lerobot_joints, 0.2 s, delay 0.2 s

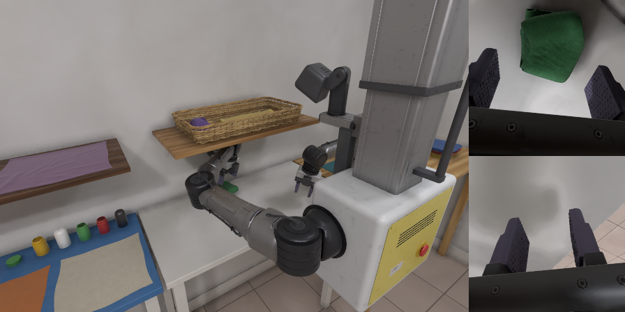R joints 92 46 -92 136 80 -84 -34, 383 -142 71, 17 8 -98, -80 -57 -19, 46. L joints 86 16 -80 70 71 -96 75, 656 85 86, 17 12 -98, 40 -91 -4, 94. Torso joints 343. Base. Camera -268 561 664, 79 -45 -41, -51 -86 -4
{"right_j1.pos": 92.2, "right_j2.pos": 46.0, "right_j3.pos": -92.4, "right_j4.pos": 136.2, "right_j5.pos": 80.4, "right_j6.pos": -83.6, "right_j7.pos": -34.1, "right_grip.pos": 49, "left_j1.pos": 86.1, "left_j2.pos": 15.6, "left_j3.pos": -80.5, "left_j4.pos": 69.6, "left_j5.pos": 71.4, "left_j6.pos": -96.2, "left_j7.pos": 75.4, "left_grip.pos": 100, "t1.pos": 342.8, "forward.pos": 0.0, "left.pos": 0.0, "turn_left.pos": 0.0}

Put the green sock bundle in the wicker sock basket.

{"right_j1.pos": 92.1, "right_j2.pos": 46.0, "right_j3.pos": -92.4, "right_j4.pos": 136.3, "right_j5.pos": 80.4, "right_j6.pos": -83.6, "right_j7.pos": -34.1, "right_grip.pos": 49, "left_j1.pos": 84.3, "left_j2.pos": 14.0, "left_j3.pos": -78.4, "left_j4.pos": 63.0, "left_j5.pos": 75.3, "left_j6.pos": -95.9, "left_j7.pos": 70.8, "left_grip.pos": 100, "t1.pos": 342.8, "forward.pos": 0.0, "left.pos": 0.0, "turn_left.pos": 0.0}
